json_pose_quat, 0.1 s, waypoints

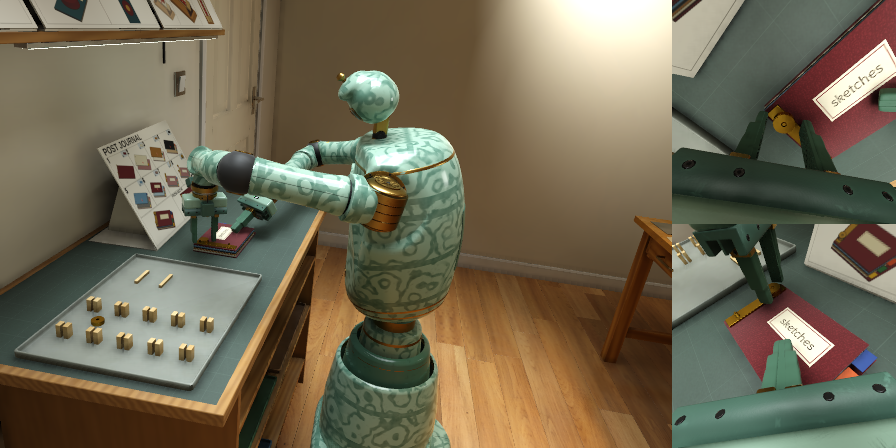R 491 -45 38, 47 68 -56, 82 -57 0, 0. L 554 55 42, 0 0 -100, -87 -49 0, 41. Base. Camera 162 1331 632, 3 -93 -37, -99 -7 11
{"right": {"position": [0.491, -0.045, 0.038], "rotation": [0.218, -0.782, -0.409, -0.418], "gripper": 0.000}, "left": {"position": [0.554, 0.055, 0.042], "rotation": [0.001, 0.863, -0.506, 0.002], "gripper": 0.041}, "base": [0.000, 0.000, 0.000]}

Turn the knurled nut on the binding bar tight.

{"right": {"position": [0.491, -0.045, 0.030], "rotation": [0.217, -0.787, -0.412, -0.405]}, "left": {"position": [0.554, 0.054, 0.041], "rotation": [0.002, 0.863, -0.506, 0.001], "gripper": 0.044}}
